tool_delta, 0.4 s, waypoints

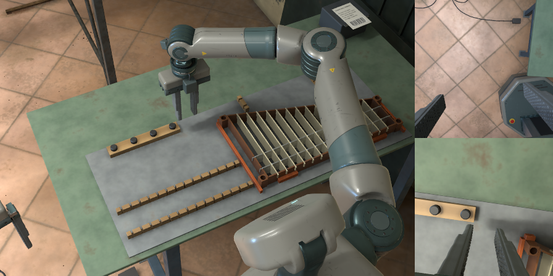R -61 1172 1010, 0 100 -1, 90 0 44, 36. L -428 1019 484, 0 100 0, 79 0 62, 128. Base. Camera 1257, 0 79 62, 100 0 0

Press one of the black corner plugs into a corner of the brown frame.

R516460530501501500500 L500500500 B500500500
